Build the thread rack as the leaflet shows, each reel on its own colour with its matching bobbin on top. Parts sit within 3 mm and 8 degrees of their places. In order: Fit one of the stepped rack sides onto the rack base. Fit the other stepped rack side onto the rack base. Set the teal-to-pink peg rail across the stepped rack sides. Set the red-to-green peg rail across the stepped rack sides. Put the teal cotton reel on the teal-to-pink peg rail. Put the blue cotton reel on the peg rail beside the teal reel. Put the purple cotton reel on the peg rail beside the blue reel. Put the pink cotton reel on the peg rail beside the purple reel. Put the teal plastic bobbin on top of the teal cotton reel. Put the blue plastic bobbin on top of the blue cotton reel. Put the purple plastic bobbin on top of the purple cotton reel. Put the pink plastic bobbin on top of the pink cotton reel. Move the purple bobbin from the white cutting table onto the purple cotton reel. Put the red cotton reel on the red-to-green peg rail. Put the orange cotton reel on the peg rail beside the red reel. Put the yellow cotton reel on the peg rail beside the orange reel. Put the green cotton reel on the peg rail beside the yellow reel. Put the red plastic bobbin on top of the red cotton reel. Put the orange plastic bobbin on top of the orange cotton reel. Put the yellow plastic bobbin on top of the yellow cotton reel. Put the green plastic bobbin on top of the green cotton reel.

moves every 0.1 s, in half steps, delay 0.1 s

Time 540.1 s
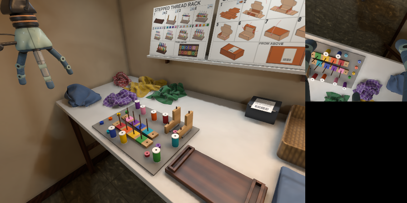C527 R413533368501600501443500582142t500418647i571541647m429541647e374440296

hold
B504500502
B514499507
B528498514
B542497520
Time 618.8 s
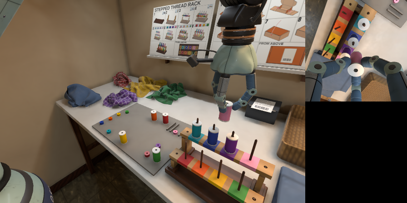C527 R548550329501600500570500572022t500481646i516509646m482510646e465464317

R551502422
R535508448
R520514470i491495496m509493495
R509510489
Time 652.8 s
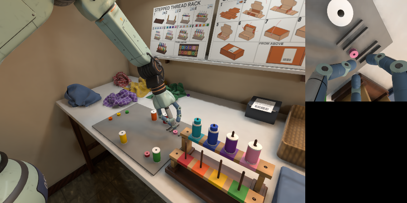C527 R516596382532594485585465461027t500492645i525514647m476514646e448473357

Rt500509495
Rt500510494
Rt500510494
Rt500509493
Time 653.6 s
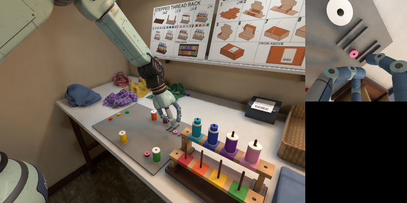C527 R516596382532594485585465461029t500512631i525514647m476514646e448473357

Rt500507494
Rt500506494
Rt500506494
Rt500506494
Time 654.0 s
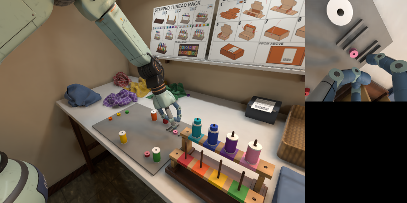C527 R516596382532594485585465461035t500520623i525514647m476514646e448473357

Rt500504495
Rt500503497
Rt500501498
Rt500501498
hold
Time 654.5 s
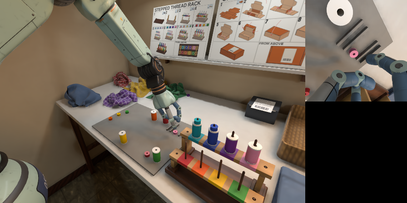C527 R516596382532594485585465461038t500525616i525514647m476514646e448473357

Rt500501498
Rt500501498
Rt500501498
Rt500501498
Rt500501498
Rt500501498
Rt500501498
Rt500501498
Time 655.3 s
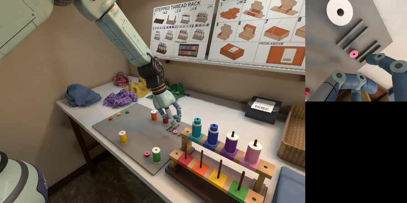C527 R516596382532594485585465461039t500527612i525514647m476514646e448473357

R500502500t500501497
R499514502t500501497
R499526502t500500496
R501534503502500501500t500500495
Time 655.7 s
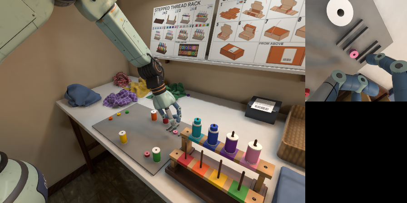C527 R515598382532594485585465461040t500528609i525514647m476514646e449475358

R501534503t500500495
R500530500t500500496
R500522500
R500518500t500500498
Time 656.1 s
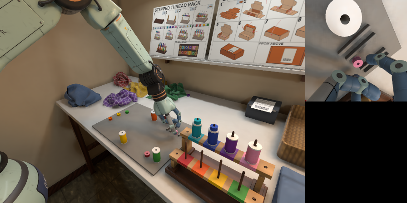C527 R516605383532594486585465460040t500528603i525514647m476514646e451479360

R500512500
R500508500
hold
Rt500500501
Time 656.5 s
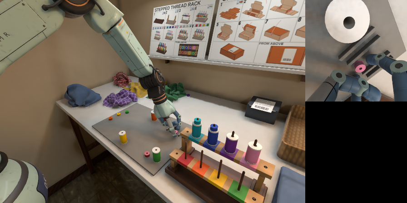C527 R516607383532594486585465460040t500528602i525514647m476514646e452481360

hold
Rt500500499i497499501m503499501
Rt500500499
hold
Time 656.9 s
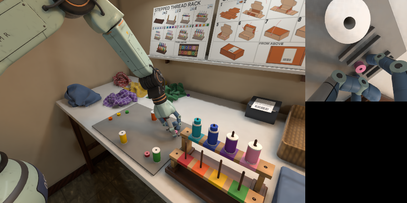C527 R516607383532594486585465460038t500528602i523514647m477513647e452481360

Rt500500501i498498501m502499501
Ri498498501m502498501
Rm502498501
Ri498498500
Rt500500499i498497500m502498500
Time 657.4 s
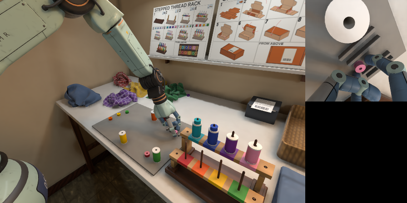C527 R516607383532594486585465460035t500528603i521512649m479512649e452480360

hold
hold
Rt500500501i497497500m503498500
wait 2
Rm501499500
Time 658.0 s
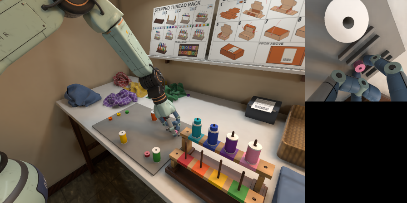C527 R516607383532594486585465460032t500528603i520511649m481511649e452480360

R500504500t500500499
Ri499498499m499500500
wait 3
Rt500500501i499498500
hold
Rt500500499i498498500
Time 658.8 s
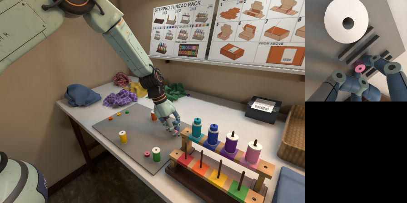C527 R516607383532594486585465460032t500528602i519511649m481511649e452480360

Rt500500499
R498504499m501499500
Rt500500501m502499500
R498504499
R498504499
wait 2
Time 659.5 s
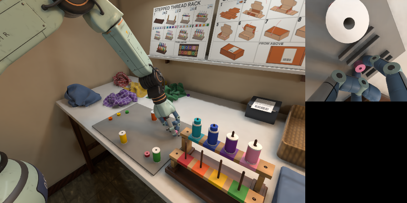C527 R516607383532594486585465460031t500528602i518511649m482511649e452480360

Rt500500499i494496498m505496498
hold
Rt500500501i495497498
Rt500500501i498497499m502499500
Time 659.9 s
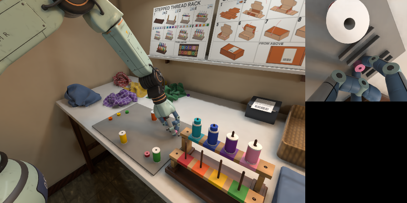C527 R516607383532594486585465460028t500528602i517510649m484509648e452480360

hold
Rm501500500
Rt500500499m499500500
hold
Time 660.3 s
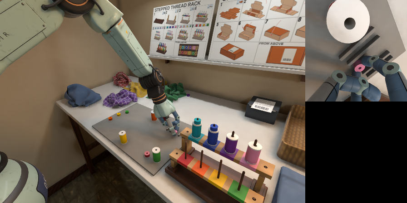C527 R515607383532594486585465460028t500528602i517510649m483509648e452480360

hold
hold
R498500499t500500501
R498488499m500499500
R500474500m502499499
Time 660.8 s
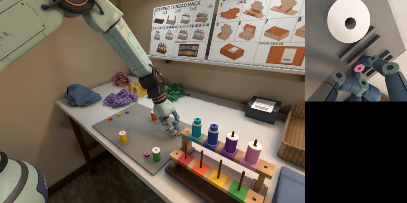C527 R515606383532594486585465460028t500528603i516508648m482509649e451480360

R500466500t500500499i497499499
R500464500
R500466500i496499499
R500468500m502499499
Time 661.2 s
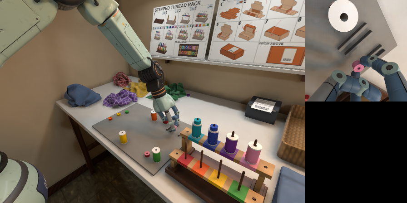C527 R515598383532594486585465460027t500528602i516508648m483509648e449475358

R494478495t500500501m503499499
R484486486m503498499
R468502474
R455514464
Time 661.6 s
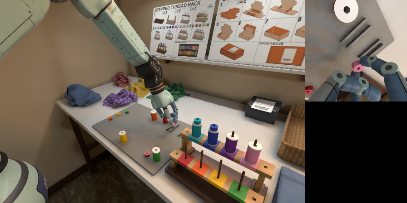C527 R512595380532594486585465460027t500528603i515507648m482508648e446470356

R445526457499502502500
R446530458
R459530469
R476526480
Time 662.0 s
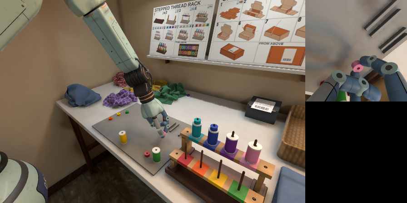C527 R501601371531594486585466460027t500528603i515507648m482507648e445468355

R489516491
hold
hold
hold
R500506500
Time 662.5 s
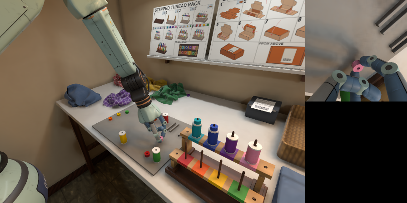C527 R500603370531594486585466460027t500528603i515507648m482507648e445469355

R500514500
R502518501
R501514503
R500508500
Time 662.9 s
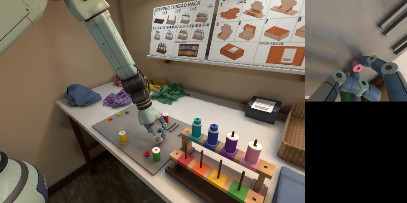C527 R500606370531594486585466460027t500528603i515507648m482507648e447471356

R498504499
Rt500500499
hold
Rt500499500
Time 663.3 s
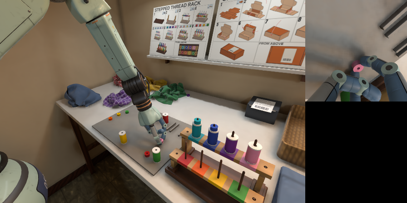C527 R500607370531594486585466460027t500528602i515508648m482507648e447471356

Rt500500501i503501500m497501500
hold
hold
Rt500500499i502502499m498502499
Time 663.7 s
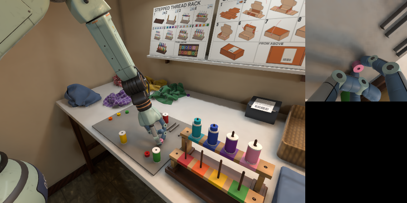C527 R500607370531594486585466460029t500528603i517508648m480508648e447471356

Ri502502500m498502500
Ri502502499m497502500
Rt500500501i502502500m498503500
Rt500500501i502502500
Ri502502499m498503499
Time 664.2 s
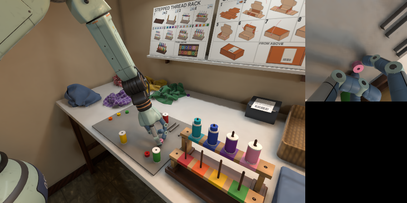C527 R500607370531594486585466460034t500528602i519511647m478511648e447471356

Ri502502500
Rt500500499i503501499m498502499
Ri503501500m497502500
Ri503501500m497503500
